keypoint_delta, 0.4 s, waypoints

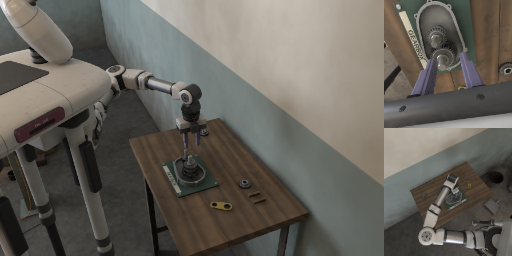R -23 817 1176, -1 100 0, 93 1 36, 38. Base. Camera 976, -1 53 85, 100 3 0

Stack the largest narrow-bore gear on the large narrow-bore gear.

R526542646503500496500500503 B500500500
